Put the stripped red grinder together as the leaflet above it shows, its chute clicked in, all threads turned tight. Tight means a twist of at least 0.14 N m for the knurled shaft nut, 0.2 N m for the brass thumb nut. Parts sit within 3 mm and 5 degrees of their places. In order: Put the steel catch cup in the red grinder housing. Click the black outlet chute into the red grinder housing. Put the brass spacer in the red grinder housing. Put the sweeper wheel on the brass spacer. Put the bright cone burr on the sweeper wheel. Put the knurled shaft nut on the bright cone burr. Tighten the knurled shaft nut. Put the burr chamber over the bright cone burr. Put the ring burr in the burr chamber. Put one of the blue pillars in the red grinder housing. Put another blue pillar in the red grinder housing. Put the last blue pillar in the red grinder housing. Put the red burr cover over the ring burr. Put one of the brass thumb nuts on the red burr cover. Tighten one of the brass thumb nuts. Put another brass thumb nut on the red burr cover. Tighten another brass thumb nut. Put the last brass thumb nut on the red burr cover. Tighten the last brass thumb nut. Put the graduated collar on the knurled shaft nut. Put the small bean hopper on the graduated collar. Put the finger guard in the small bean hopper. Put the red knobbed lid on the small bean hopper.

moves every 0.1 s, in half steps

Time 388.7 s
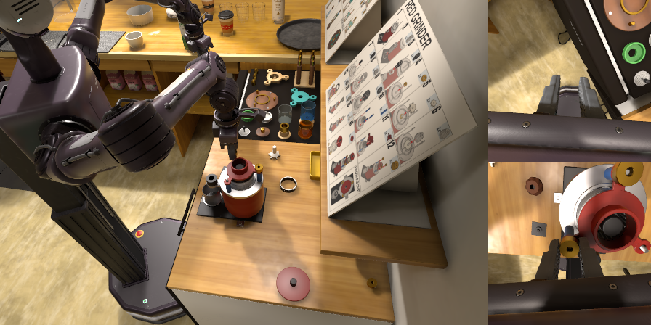C549 R477667403500600500488500401023e449581336 L447668534512599512572499431023e367588536

R501500497500608500500
R500500496500608500500e504504505
R500500496500610500500e499494507
R500500496498610501500
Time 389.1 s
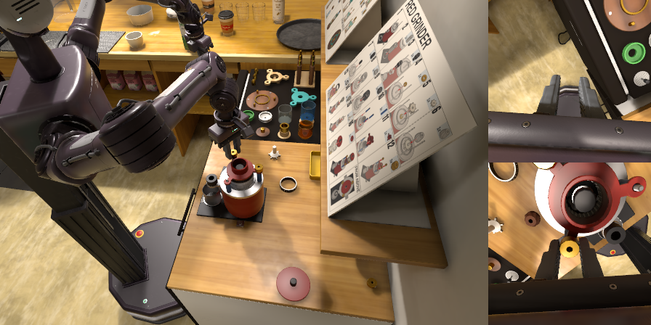C549 R478667403500600501419500441023e449580336 L447668534512599512572499431023e367587536

R500500496498610501500e507506506
R500500496500610500500e499496507
R499500496500612500500e499494507
R499498496500500500500e501500504
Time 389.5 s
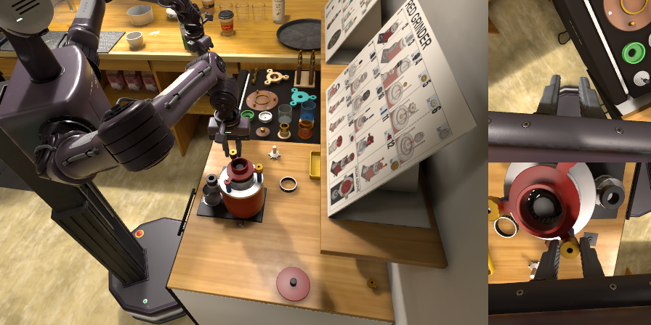C549 R478667403500600500402500519024e449580336 L447668534512599512572499431023e367588536

R499498498
hold
hold
hold
R499498498500502500500
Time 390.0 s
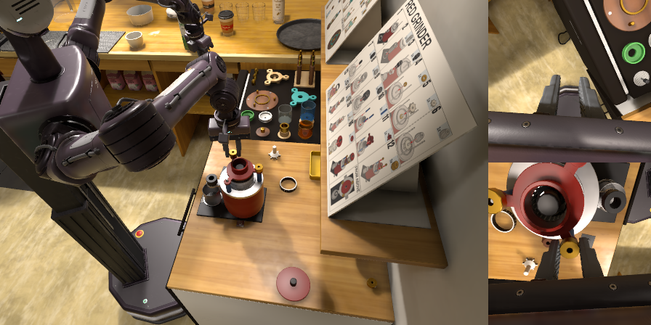C549 R478667403500600500400500499023e449580336 L447668534512599512572499431023e367588536

R499498498500516500500
R499498498500534500500
R499498498500544500500e503502501
R499500496500492500500
